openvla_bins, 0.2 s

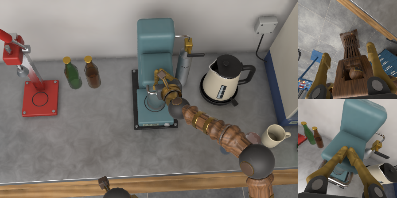R 39 -94 1286, -28 -60 75, 95 -27 14, 0. L -78 335 1018, -2 42 91, 66 -67 32, 100. Camera 1510, 1 -42 -91

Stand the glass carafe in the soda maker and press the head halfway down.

129 128 113 128 127 128 51 128 128 128 128 128 128 255
